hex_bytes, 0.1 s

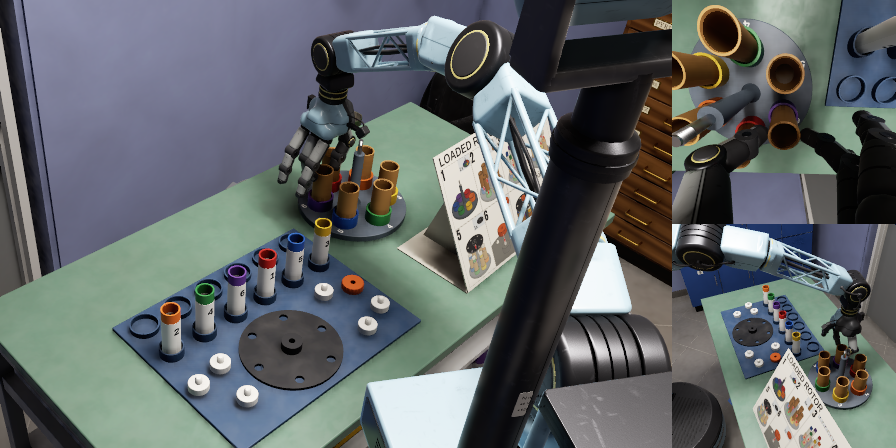R 80 1022 1478, 0 100 0, -71 0 -71, 42, tips 0 -33 176, 30 98 175, 0 32 178, -30 95 176. Camera 2007, 6 62 78, 99 -10 0

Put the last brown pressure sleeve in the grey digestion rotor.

80E8057138027FF81CA128007BF8008008937A68008448018008827BF
